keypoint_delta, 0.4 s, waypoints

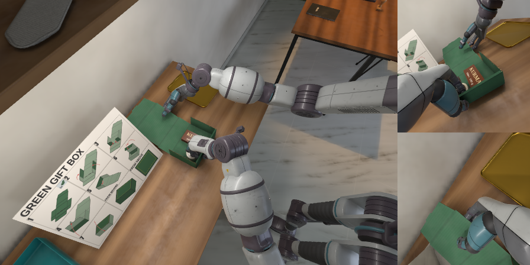R -187 765 549, -60 33 -72, -29 76 59, 32, tips 22 33 153, 30 85 155, 6 86 154. L -13 787 343, 0 100 1, 88 1 -47, 10, tips 21 -44 152, 29 -74 154, 5 -75 154. Base. Camera 830, -3 87 50, 100 3 0

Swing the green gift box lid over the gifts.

R501504499502496497499504503t500497501i500505500m500501500 L501502500504500498496500502t501503501i501498500m500499500 B500500500
